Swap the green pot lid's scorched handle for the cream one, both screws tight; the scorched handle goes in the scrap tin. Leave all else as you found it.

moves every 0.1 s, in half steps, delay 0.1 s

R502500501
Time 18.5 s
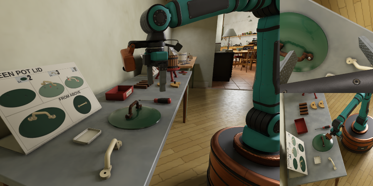C516 R515537391500600500529500404110

E510504
E535512
E564522
E583528
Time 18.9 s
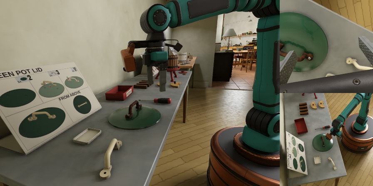C516 R515537391500600500529500404110

E581527
E557519
hold
hold
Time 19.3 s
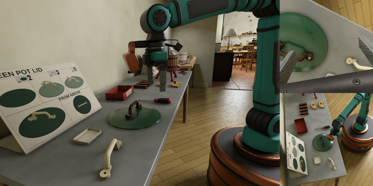C516 R515537391500600500529500404110

hold
hold
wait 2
R506506521498506508460
R514512544495512517460
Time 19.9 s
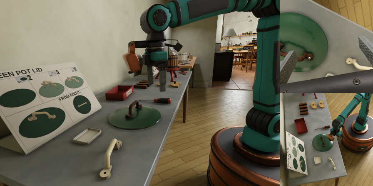C516 R515537392499600500528500404102

R523518579493522531460
R527524602493528542478
R531528618494532548500
R532528623496534550500
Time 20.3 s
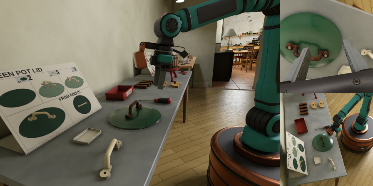C516 R519540406479598497514500401058

R534528625498534552500
R535526626503534552500
R536524626506534550500
R535522624509534550500
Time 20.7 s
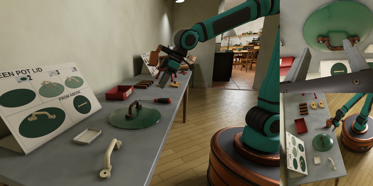C516 R525545430449586504492500400058

R531520611509530543500
R528518595510524537500
R525516585511522530500
R519526567508518525500
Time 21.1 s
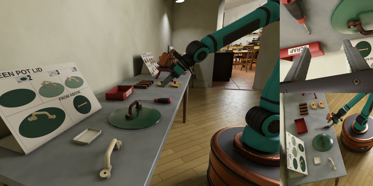C516 R531549452429567521472500404058

R515538550508512519500
R512550536506510513500
R510552530504508511500
R507556519503506508500
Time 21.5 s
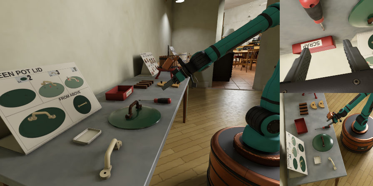C516 R533557460424559528465500406058

R503556509
R503542501
hold
hold
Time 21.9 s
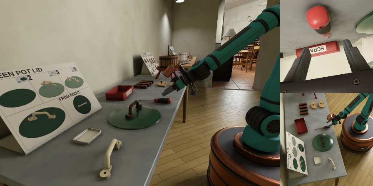C516 R534565461424558529464500407058

R500502500
hold
hold
R501524502
